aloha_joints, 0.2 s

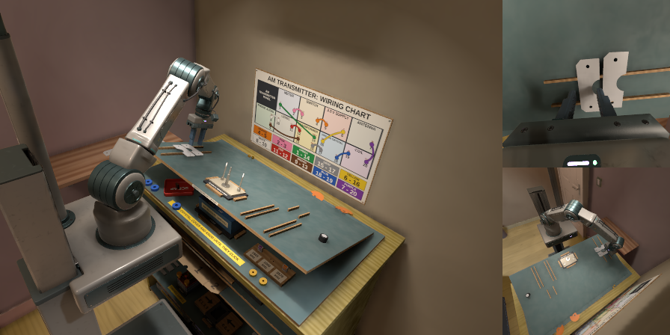R joints -19 53 21 75 -8 71 127, 527 318 970, -31 -1 -95, -95 -1 31, 37. Torso joints 594. Base. Camera -189 -739 1700, 59 58 -56, 73 -68 7
[-0.324, 0.918, 0.371, 1.304, -0.131, 1.234, 2.219, 0.34, 0.594, 0.000, 0.000, 0.000]

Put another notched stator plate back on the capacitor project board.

[-0.371, 0.906, 0.386, 1.253, -0.164, 1.287, 2.162, 0.34, 0.594, 0.000, 0.000, 0.000]
